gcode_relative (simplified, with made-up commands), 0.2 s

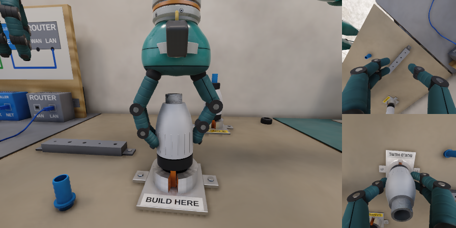R 407 22 930, 0 -1 -100, -12 99 -1, 47, tips 0 -31 145, 12 32 146, -12 34 146. L 449 299 1061, -1 -1 -100, 81 59 -1, 39, tips 0 29 145, 12 -27 147, -12 -27 147. Base. Head 6 14. Camera 195 9 1016, 96 9 -25, 10 -100 0

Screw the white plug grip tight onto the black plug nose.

T1 G91 G1 X-0.6 Y0.8 Z-0.1 A0.2 B-0.3 C-24.3 S32.3
T2 G91 G1 X0.0 Y0.0 Z0.0 A0.0 B0.0 C0.0 S38.2
